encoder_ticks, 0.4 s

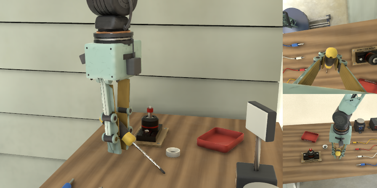R joints 35 39 121 -6 20 76, 553 -384 902, -1 -3 -100, 96 -28 -1, 25. Torso joints 161. Camera -237 -620 1234, 94 21 -25, 22 -98 0
2450,2490,3425,1982,2274,2918,25,161

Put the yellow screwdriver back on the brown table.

2460,2515,3424,2048,2255,2847,46,161
